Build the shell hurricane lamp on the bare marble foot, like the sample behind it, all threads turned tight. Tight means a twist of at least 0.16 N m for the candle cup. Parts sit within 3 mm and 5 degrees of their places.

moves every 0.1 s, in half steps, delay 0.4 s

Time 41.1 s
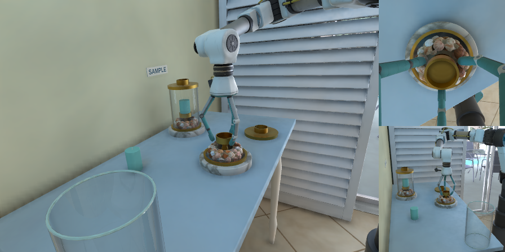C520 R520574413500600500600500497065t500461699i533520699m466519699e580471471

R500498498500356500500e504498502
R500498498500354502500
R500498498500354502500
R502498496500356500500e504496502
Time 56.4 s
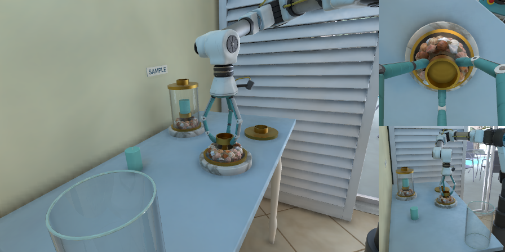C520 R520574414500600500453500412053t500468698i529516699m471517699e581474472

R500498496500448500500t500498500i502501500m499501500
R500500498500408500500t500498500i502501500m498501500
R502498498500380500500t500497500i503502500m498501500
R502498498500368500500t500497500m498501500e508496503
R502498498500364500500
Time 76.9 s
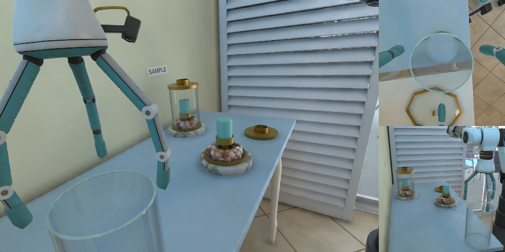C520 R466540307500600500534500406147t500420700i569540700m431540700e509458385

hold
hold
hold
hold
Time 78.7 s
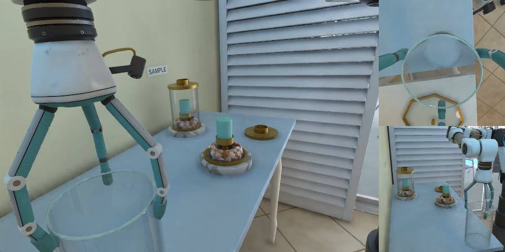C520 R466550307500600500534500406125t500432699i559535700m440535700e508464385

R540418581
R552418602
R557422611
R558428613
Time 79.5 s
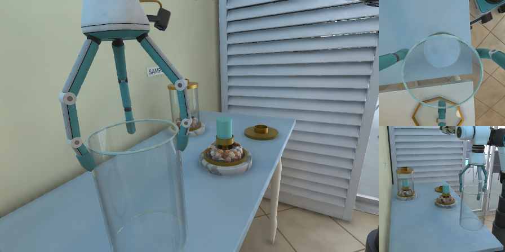C520 R475533325499600500534500406125t500432699i559535700m440535700e513454403

R558436613e575478606
R558438613e582482603
R558438613e588486600
R560438613e594492598
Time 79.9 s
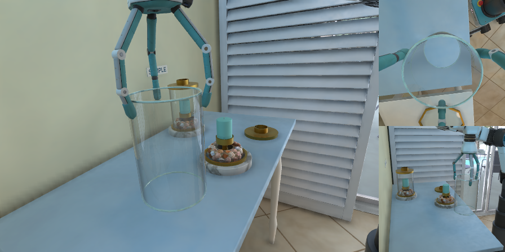C520 R485523345499600500534500406125t500432699i559535700m440535700e522448423

R560436615e599494591
R560436613
R560436613
R558440615
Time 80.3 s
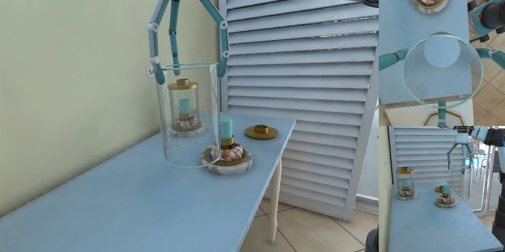C520 R495513365499600500534500406125t500432699i560535700m440535700e536445440

R560448617
R562460619
R560480615
R555500606
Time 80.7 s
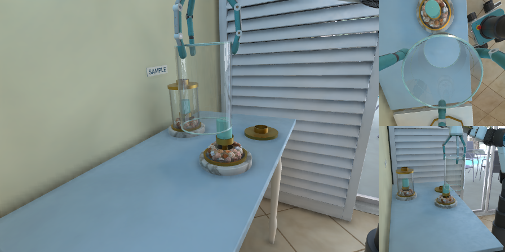C520 R506503384500600500534500406125t500432699i560535700m440535700e553444455

R542520583e590540540
R527532551
R514530522
hold
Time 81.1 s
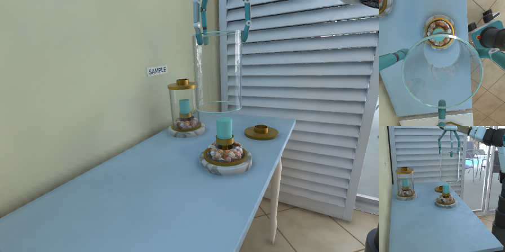C520 R516498404500600500534500406125t500432699i560535700m440535700e572448465

R502504496
hold
hold
hold
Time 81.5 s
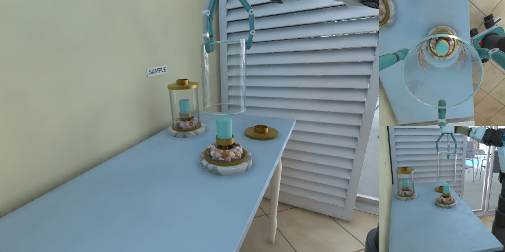C520 R520504414500600500534500406125t500432699i560535700m440535700e583454470

R500512496
R500532496
R500562496
R500582496
R502596496
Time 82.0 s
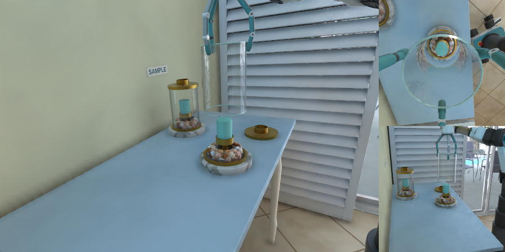C520 R520505414500600500534500406125t500432699i560535700m440535700e584454470

R504600496
R502596498e521530510
R502588498
R502572498
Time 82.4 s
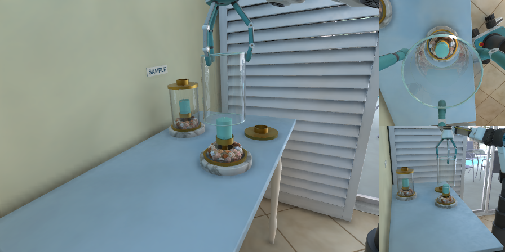C520 R520514414500600501534500406125t500432699i560535700m440535700e584458471

R502558496
R502544496
R502534496
R502526496
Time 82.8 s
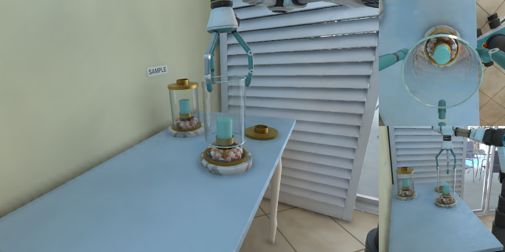C520 R520531414500600500534500406125t500432699i560535700m440535700e586463472

R502520496
R502510496
hold
hold
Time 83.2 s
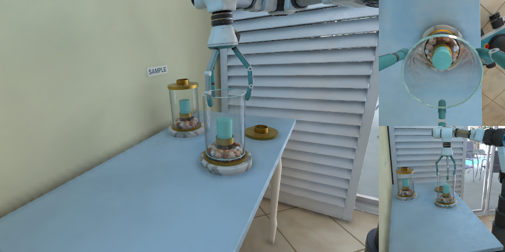C520 R520541414500600500534500406125t500432699i560535700m440535700e585466472

R502498498t500519500i475485500m524485500
Rt500506501i492495501m508495501
R502496498t500499500i501500500m499500500
R502494496t500499500i501500500m499501500
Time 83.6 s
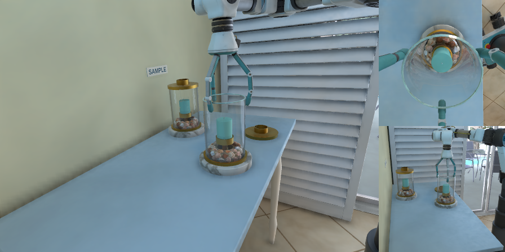C520 R520544414500600500534500406125t500432699i560535700m440535700e585467472

Rt500499500i502501500m499501500
R500490496t500498500i502501500m499501500
R500480496t500493500i505503500m496503500
R500466498t500489500i507504500m492504500
R502448498t500492500m494503500
R502438496t500497500
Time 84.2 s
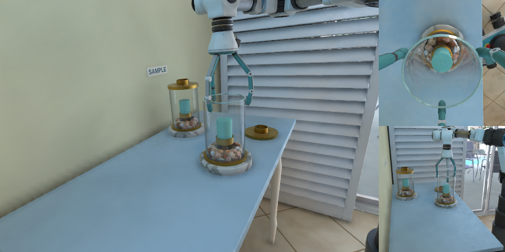C520 R520544414500600500534500406130t500429699i562536700m437536700e586467472

R502450496
R502470496
hold
hold
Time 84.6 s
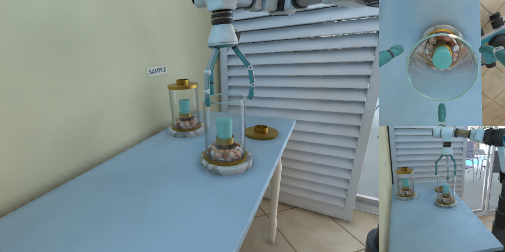C520 R520538414500600500534500406148t500419699i569540700m431540700e586466472

hold
hold
R509482507t500506500i496498499m503498499
R520466520t500511500i491495499m508495499
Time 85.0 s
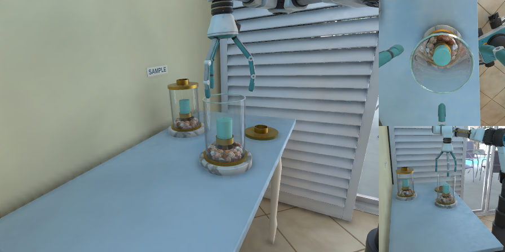C520 R520533414500600500534500406148t500419699i569540700m431540700e586464472

R543454547t500512500i490494500m510494500
R567456571t500512500i489494500m511494500
R583470593t500512500i489493500m511494500
R592484604t500512500i489494500m510494500
R593502606t500512500i489494500m511494500
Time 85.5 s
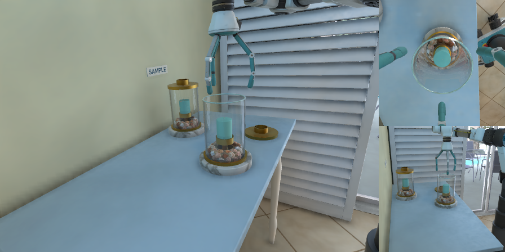C520 R522530416500600500534500406132t500428699i562536699m437536699e588464473

R592520604t500512500i489494500m511494500
R588540598t500512500i490494500m510494500e646558473
R583558591t500504500i495497500m504497500e632558466
R576578582t500511498i486491498m514492498e621556460
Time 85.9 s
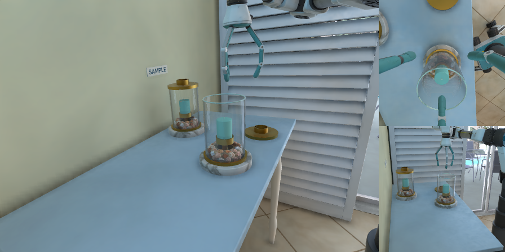C520 R535526431499600500534500406100t500444699i548528699m450529699e608469474

R568594576t500502500i499499500m503498500
R559608567t500509499i490494499m510494499
R554616562t500496501i506503501m496503501e583528460
R550618558
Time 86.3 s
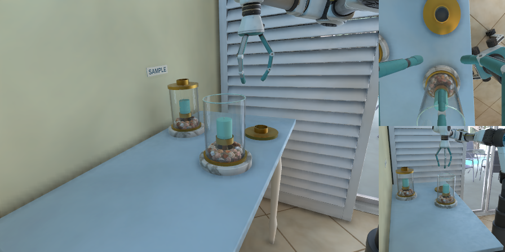C520 R550533448500600500534500406076t500456699i537522699m461522699e632478470

R546618555t500495501
R541614549i502502500e541510476
R534606542m499500500e528510483
R523588527e515512490
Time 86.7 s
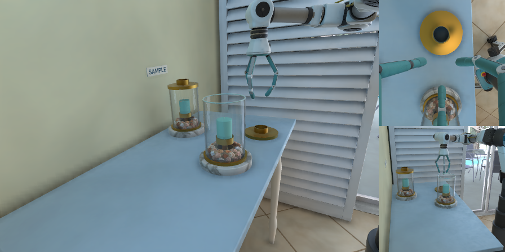C520 R560551459500600500534500406064t500460699i533518699m467519699e648484464

R513566513e504506496
R506538503
hold
R500502498
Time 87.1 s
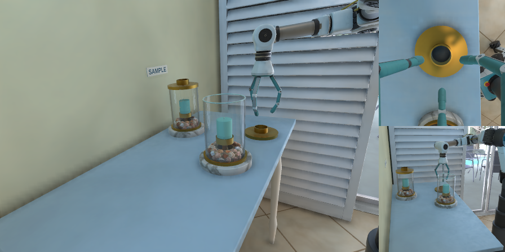C520 R567571468500600500534500406072t500458700i537521699m464521699e655486459

hold
hold
hold
hold
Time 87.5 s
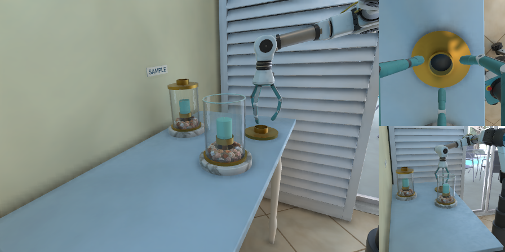C520 R568578469500600500534500406072t500458700i537521699m464521699e655487459

R498496498
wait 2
R496510498
R496526498
R498544498
R500552498
R500548498e487504507
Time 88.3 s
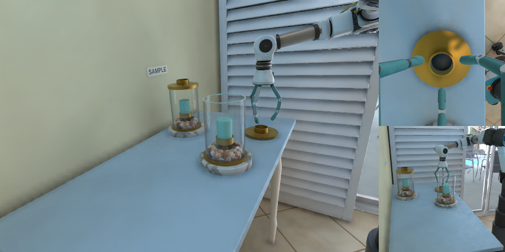C520 R568577469500600500534500406072t500458700i537521699m464521699e655486459

R500538498
R500522498
hold
hold
